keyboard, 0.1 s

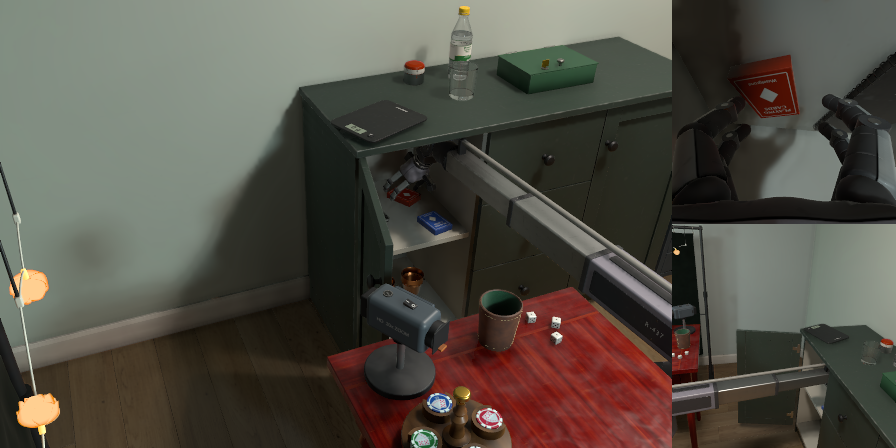R 204 1146 1921, -33 85 41, -78 0 -63, 86, tips 19 -51 147, 18 51 147, -18 51 147, -18 -50 147. Camera 1638, 0 56 83, 100 1 0

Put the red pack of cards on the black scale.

> d1 f4 w4 k1 q1 l1
